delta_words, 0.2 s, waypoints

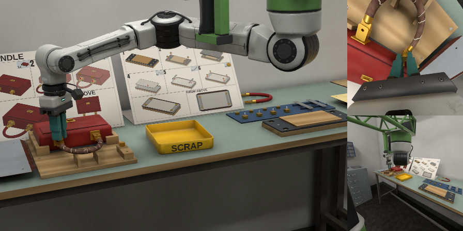R -351 503 1545, 0 100 0, -39 0 -92, 14. Base. Camera 563, -1 28 96, 100 4 0

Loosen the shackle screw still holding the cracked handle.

R right 0 ccw 29 close 14 B500500500
